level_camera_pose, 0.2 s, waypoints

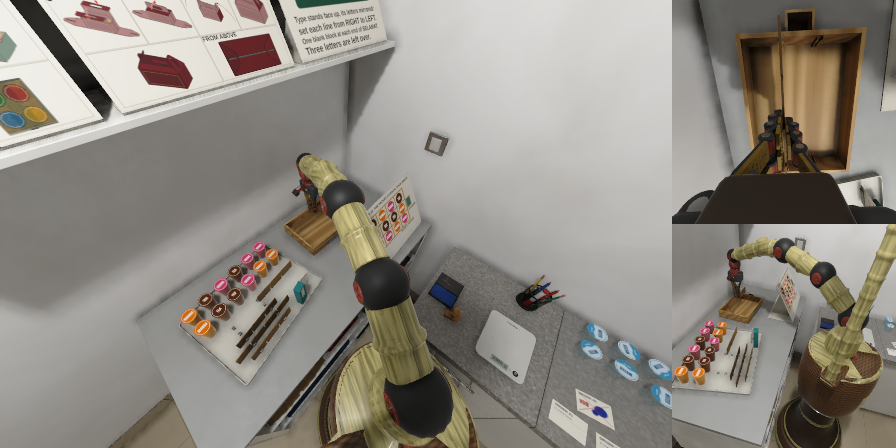R -109 810 800, 4 100 4, 72 0 -69, 2. Base. Camera 1748, 0 76 65, 100 0 0
R473702450504600504572500431002 B500500500

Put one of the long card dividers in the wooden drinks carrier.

R473704450503600503572500431000
